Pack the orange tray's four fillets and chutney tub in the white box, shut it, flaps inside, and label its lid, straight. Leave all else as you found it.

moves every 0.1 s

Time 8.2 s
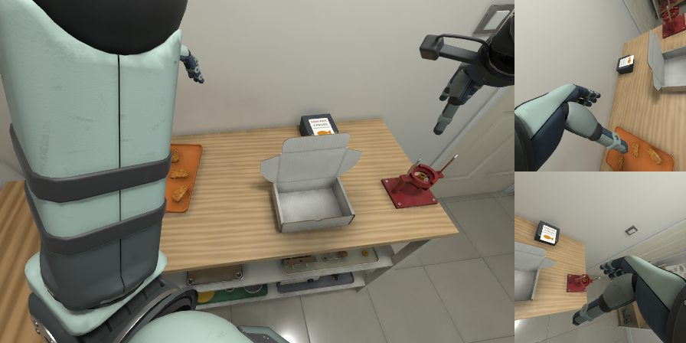C552 R575565328497600501554500584080t513490603i518589604m503590605r489590602e563510236 L460572356501600500446501416081t513510603i518411604m503411605r489411602e478508284 E532552

R516518478510507517500 L473535506499497500500t500496501m500505500r500505500
R519522473512508520500 L468542508499496501500t500495501m500501500
R520524471513509521500 L465547509500496501500t500487502i500505501m500503500
R520525471514509522500 L463548510500495501500t500499500i500501500m500501500
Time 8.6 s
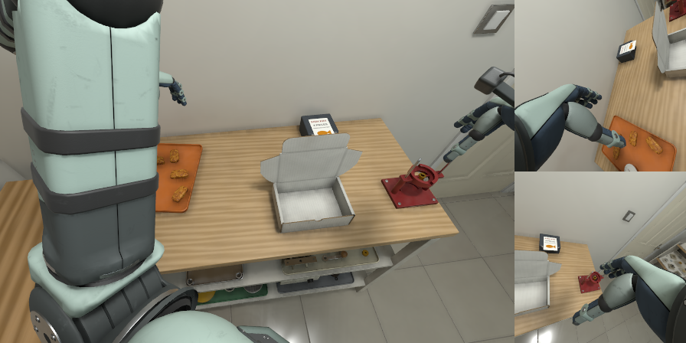C552 R582573319472594520563503577080t513490603i518589604m503590605r489590602e584514221 L446590359500600499451499413073t513502605i518417606m503416605r490416602e469512297 E532552

R519526471515509521500 L462548510499495500500t500503499i500499500e472522539
R518526471515510520500 L462548510500496500500
R517525471516510520500 L462549510500496501500
R517525471517510520500 L462548510499495501500
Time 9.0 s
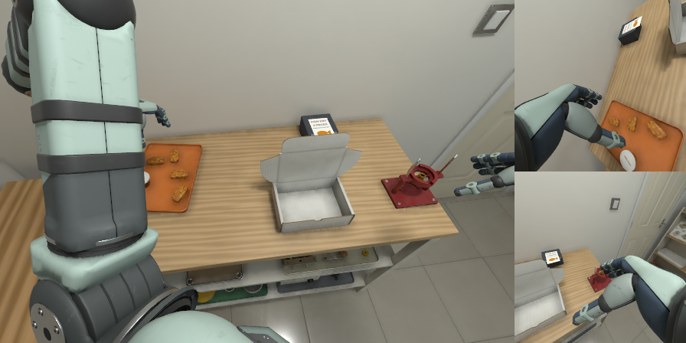C552 R589583308451575545572507569080t513490603i518589604m503590605r489590602e604529202 L430611364500600498457498410076t513505604i518416606m503416605r490416602e455522313 E532552

R518526471517510519500 L462547510499495501500
R517527471517511518500 L463548510500495501500
R516526472518511518500 L463548510500496501500
R515526473518511517500 L462548510500496500500
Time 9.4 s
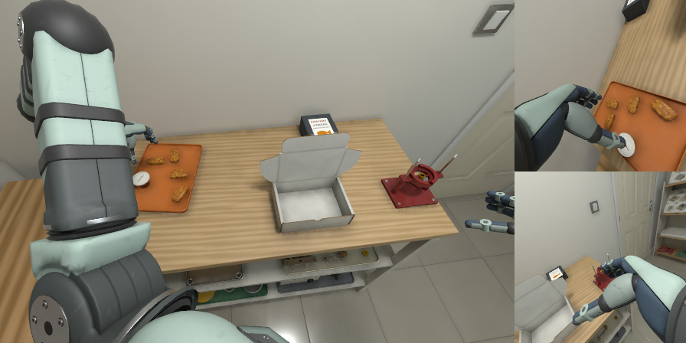C552 R596593298443545569580511559080t513490603i518589604m503590605r489590602e613556181 L414632369499600496463496407076t513505604i518416606m503416605r490416602e440536322 E532552

R515526474518511516500 L463547510500495500500
R514524475518511514500 L466544509500495501500
R512519479515509511500 L473535507500497501500
R509514485510506508500 L481525505500498500500
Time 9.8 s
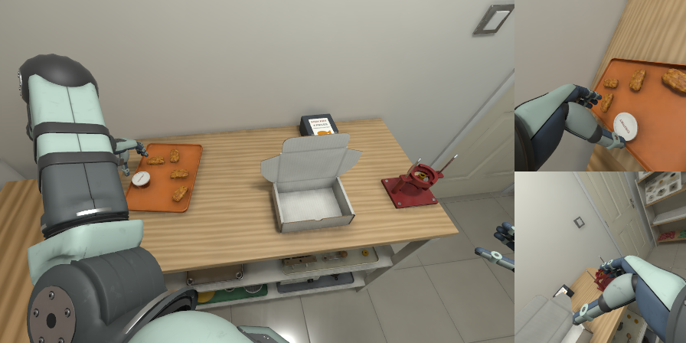C552 R603602289449514585586514550080t513490603i518589604m503590605r489590602e609581166 L400650373499600495469495405076t513505604i518416606m503416605r490416602e426553325 E532552

R505507492505503505500 L490512503
R502502496502501502500
R501500498 L501499499500500501500
hold
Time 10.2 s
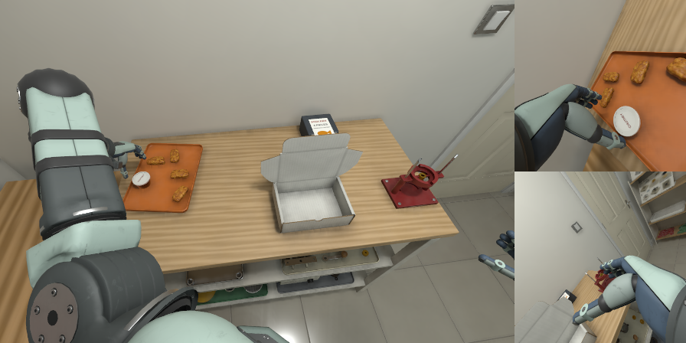C552 R604604287451508587586515548080t513490603i518589604m503590605r489590602e608583165 L398654374499600495470495405076t513505604i518416606m503416605r490416602e423556325 E532552

hold
hold
hold
R499498498 L499499498
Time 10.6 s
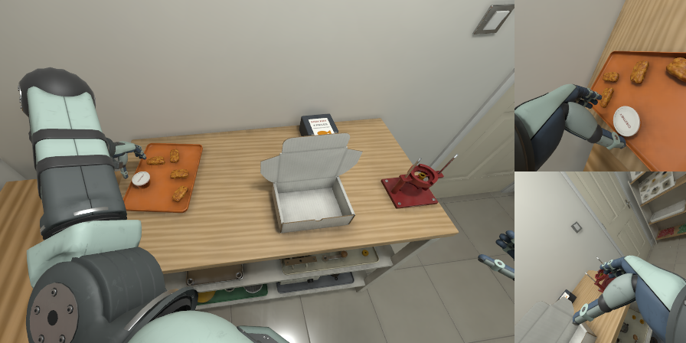C552 R604604287451508587586515548080t513490603i518589604m503590605r489590602e608583165 L398654374498600495470495405076t513505604i518416606m503416605r490416602e423556325 E532552

hold
L500498498
R500499498
hold
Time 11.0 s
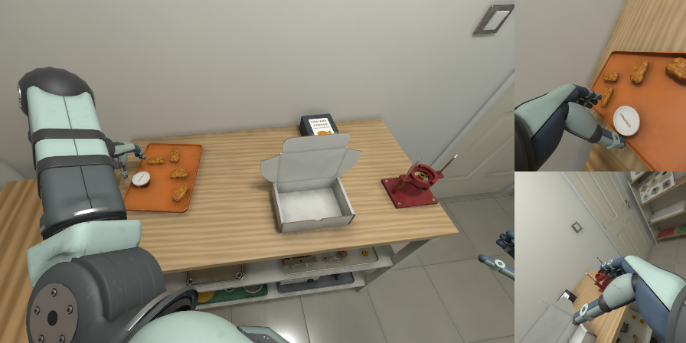C552 R604604287451508587586515548080t513490603i518589604m503590605r489590602e607584164 L398653373498600495470495405076t513505604i518416606m503416605r490416602e423556325 E532552

hold
L502513494
L504526491
L503529492
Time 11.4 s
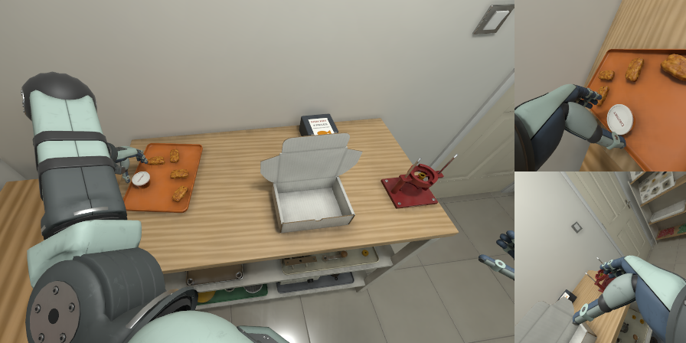C552 R604604287451508587586515548080t513490603i518589604m503590605r489590602e607584164 L398659371498600495470495405076t513505604i518416606m503416605r490416602e423559326 E532552

L502525496
L501523498
L501520499
L500511499
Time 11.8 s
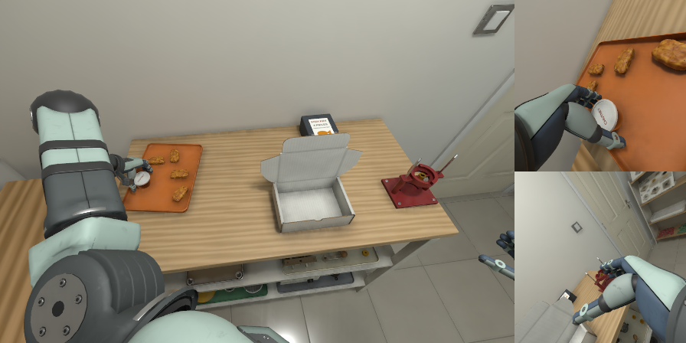C552 R604604287451508587586515548080t513490603i518589604m503590605r489590602e607584164 L399669371498600495470495405076t513505604i518416606m503416605r490416602e420566326 E532552

L500503499
hold
L500499499
Lt500497500i500501500m500502500r500502500
Lt500494500i500505500m500505500r500505500
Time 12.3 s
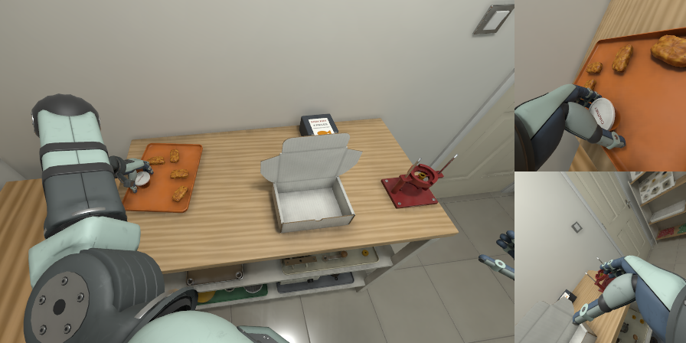C552 R604604287451508587586515548080t513490603i518589604m503590605r489590602e607584164 L399670371498600495470495405073t513503604i518417606m503418605r490417602e420567326 E532552

Lt500491500i500508500m500508500r500508500
Lt500490500i500509500m500510500r500510500
Lt500489500i500510500m500511500r500511500
Lt500494500i500510500m500507500r500507500
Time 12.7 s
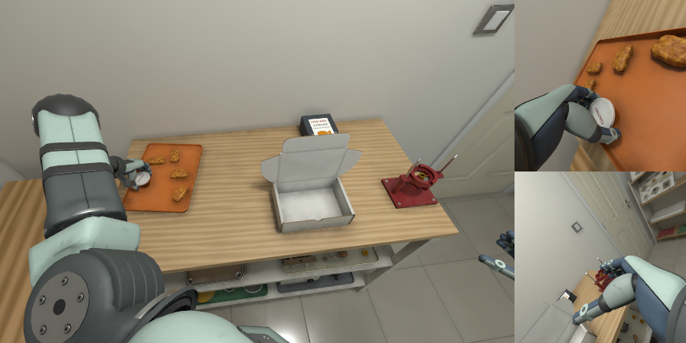C552 R604604287451508587586515548080t513490603i518589604m503590605r489590602e607584164 L399670371498600495470495405049t513491604i518429606m503429605r490429602e420567325 E532552

Lt500495500i500503500m500505500r500505500
Lt500499500i500499500m500501500r500504500
Lt500494500i500501500m500501500r500504500
Lt500489499i500505499m500503499
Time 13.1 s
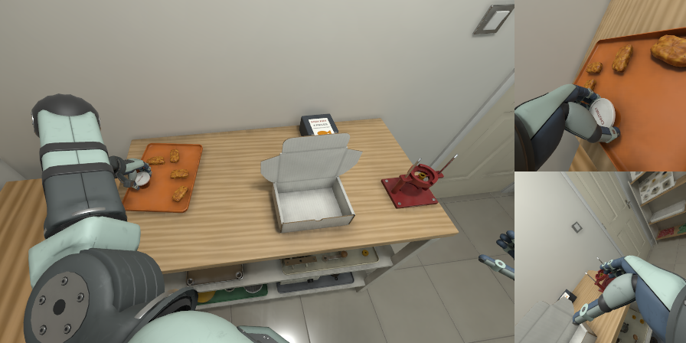C552 R604604287451508587586515548080t513490603i518589604m503590605r489590602e607584164 L399670371498600495470495405047t513490604i518430606m503430605r490434602e420567326 E532552

Lt500487499i500507499m500504499
hold
Lt500488498i500508499m500507499r500502500
Lr500503500
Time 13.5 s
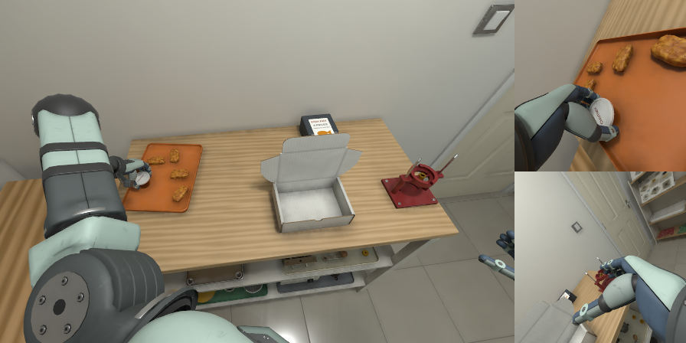C552 R604604287451508587586515548080t513490603i518589604m503590605r489590602e607584164 L399670371498600495470495405044t513488604i518432605m503430605r490435602e420567325 E532552

hold
L500496499
L500484499
L503469499
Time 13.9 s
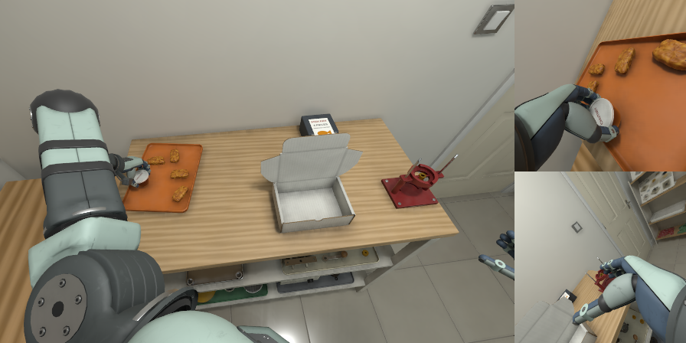C552 R604604287451508587586515548080t513490603i518589604m503590605r489590602e608584164 L399666371498600495470495405044t513488604i518432605m503431605r489436602e421565325 E532552

L516459497499499500500
L532457495499498500500
L548466494499497500500
L558477493498497501500
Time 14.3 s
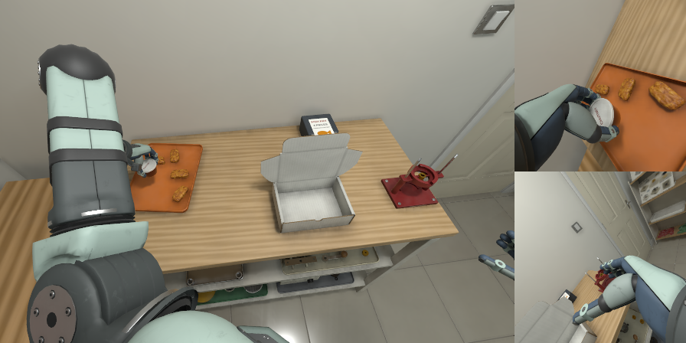C552 R604604287451508587586515548080t513490603i518589604m503590605r489590602e607584164 L414651369498600494473493404044t513488604i518432605m503431605r489436602e434549327 E532552

L562483491497497501500
L562485489
L561486485498498500500
L560487482498498500500
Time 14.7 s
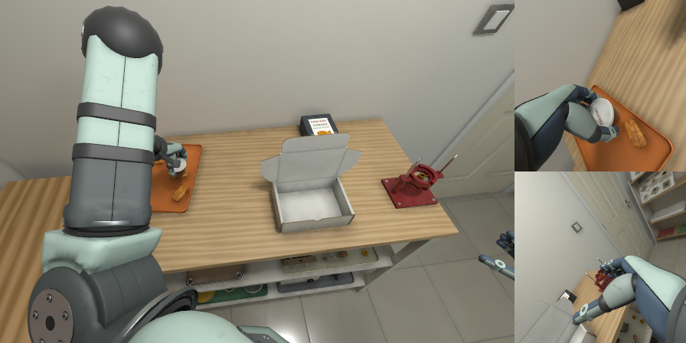C552 R604604287451508587586515548080t513490603i518589604m503590605r489590602e607584164 L441645364498600490476490403044t513488604i518432605m503431605r489436602e456537325 E532552

L559489479498499500500
L559490477498499500500e554486478
L559492474498499500500e556489474
L558493473
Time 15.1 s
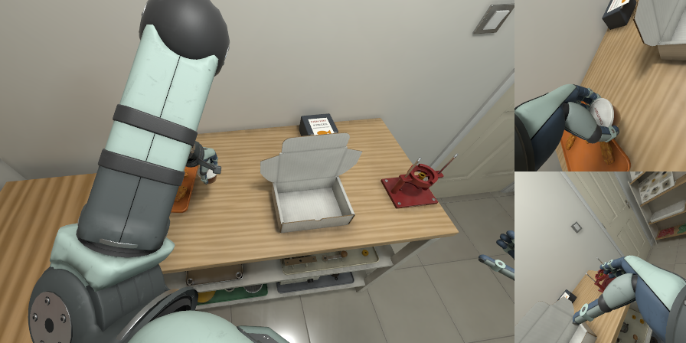C552 R604604287451508587586515548080t513490603i518589604m503590605r489590602e607584164 L466641354498599488477488403044t513488604i518432605m503431605r489436602e478530315 E532552

L557495473499499500500
L557497472e542493462
L557500473500499500500e526490465
L557502476501498501500e515490472
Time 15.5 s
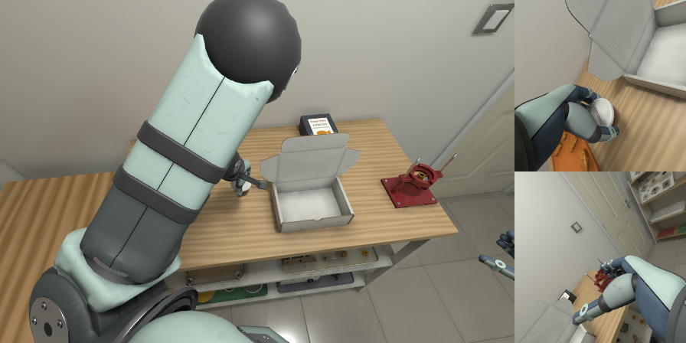C552 R603604287451508587586516548080t513490603i518589604m503590605r489590602e606584164 L491640343497599487478487403044t513488604i518432605m503431605r489436602e495526300 E532552

L559505483e511496483
L562506490501498500500e507503496
L563509496e505510508
L563509501501498499500e504517517
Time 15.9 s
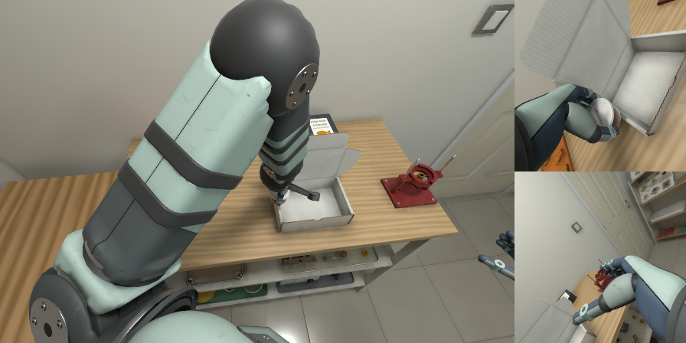C552 R603604287451508587586515548080t513490603i518589604m503590605r489590602e607584165 L518643340497599488480488403044t513488604i518432605m503431605r489436602e499527297 E532552

L563509505e506524521
L563509507501499500500e511531519
L561509507501499500500e518535511
L557509506501498499500e520536507
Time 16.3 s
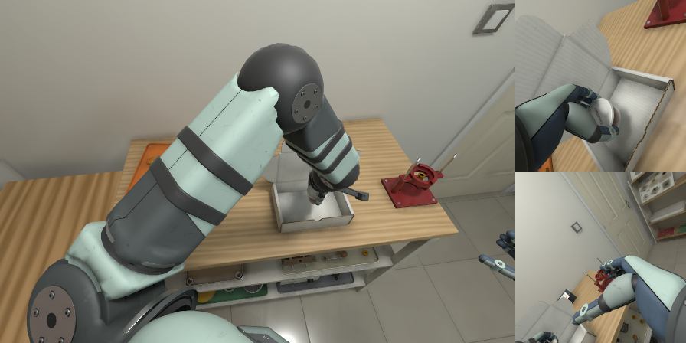C552 R603604287451508587586516548080t513490603i518589604m503590605r489590602e606584164 L544647343498599489483489402044t513488604i518432605m503431605r489436602e503538304 E532552

L546507505e518531502
L532504504e514525500
L516502502e507515500
hold
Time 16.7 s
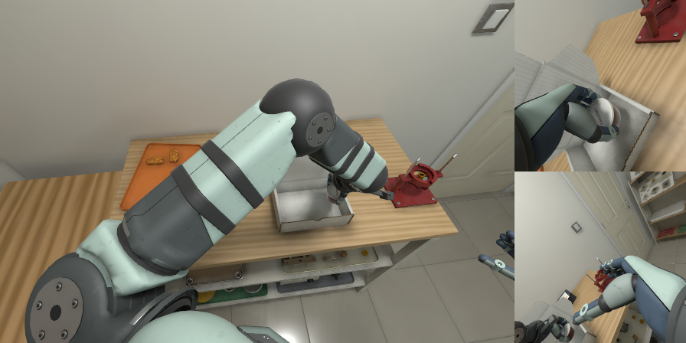C552 R603604287451508587586516548080t513490603i518589604m503590605r489590602e606584164 L556649344498599489484489402044t513488604i518432605m503431605r489436602e508548305 E532552

hold
L498498500
hold
hold
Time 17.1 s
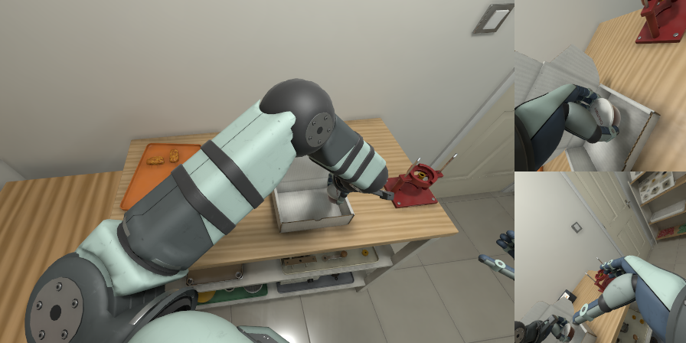C552 R603604287451508587586515548080t513490603i518589604m503590605r489590602e606584164 L556649345498599490484490402044t513488604i518432605m503431605r489436602e508548305 E532552

hold
L498499501
hold
Li498507500m501506499r500502499
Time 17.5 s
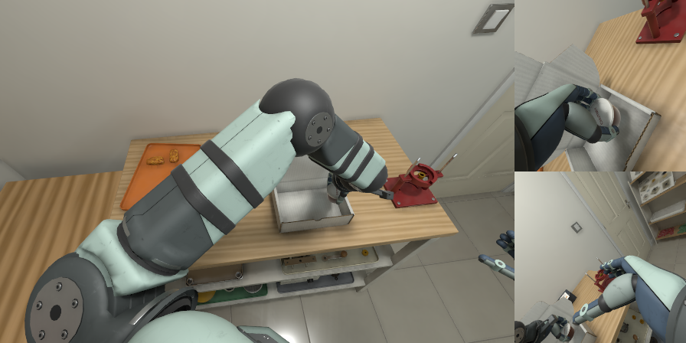C552 R603604287451508587586515548080t513490603i518589604m503590605r489590602e606584164 L556649345498599490484490402044t513488604i518432605m503431605r489436602e508548305 E532552

L498500499
hold
L498507501
L498521503
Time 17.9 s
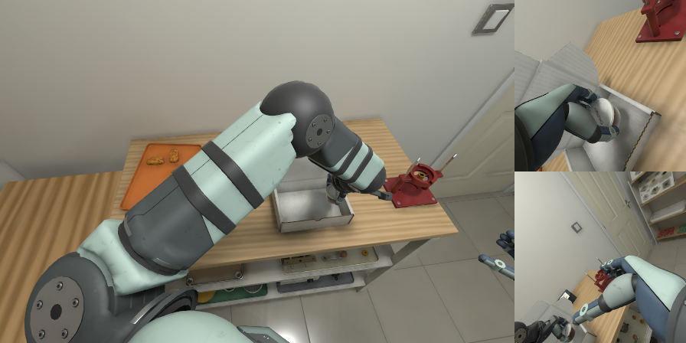C552 R603604287451508587586515548080t513490603i518589604m503590605r489590602e606584164 L556651346498599490484490402044t513489604i517432605m504431605r489436602e508549305 E532552

L498533503e505530508
L499538501e503535510
L499534500e503533507
L499525499
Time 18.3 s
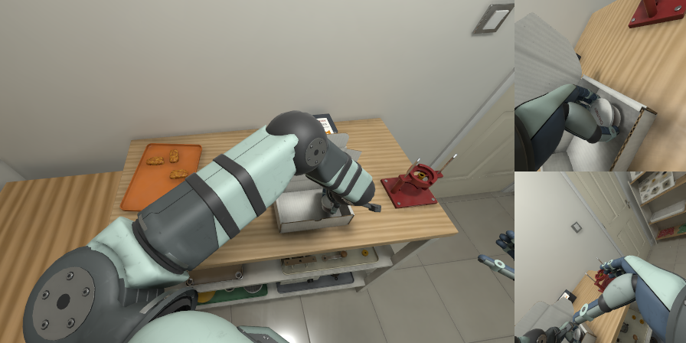C552 R603604287451508587586515548080t513490603i518589604m503590605r489590602e606584164 L555667346498599490484489402044t513489604i517432605m504431605r489436602e510562308 E532552

L498514499
hold
L498500499
hold
hold
